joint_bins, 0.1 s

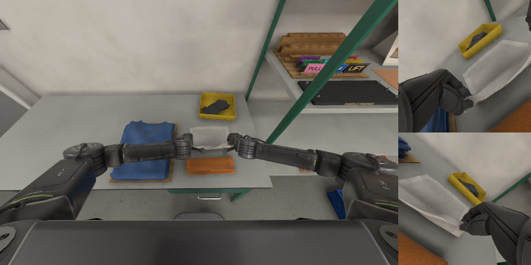R joints 49 50 -88 112 10 -60 86, 479 -162 217, 9 6 -99, 100 0 9, 2, tips 14 45 103, 17 59 105, 4 61 105, -11 55 102, -23 57 91. L joints 51 30 -90 106 9 -74 91, 477 43 216, 9 -5 -100, -100 -2 -8, 0, tips 13 -26 104, 18 -39 104, 3 -39 106, -11 -38 102, -23 -40 91. Torso joints 803. Base. Head 0 54. Camera 126 -1 824, 58 0 -82, 0 -100 0

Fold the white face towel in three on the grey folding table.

130 127 128 125 134 129 125 0 128 128 128 128 128 128 128 128 128 128 128 128 128 128 128 129 128 129 126 133 129 126 0 128 128 128 128 128 128 128 128 128 128 128 128 128 128 128 128 128 128 128 128 128
